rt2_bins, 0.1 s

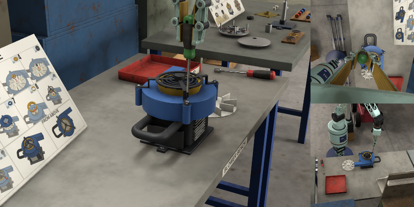R 709 69 327, 0 0 -100, 77 -64 0, 30. Base. Camera 817 1106 603, -3 -92 -40, -100 3 0

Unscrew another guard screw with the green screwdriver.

0 128 128 128 128 128 96 255 128 128 128
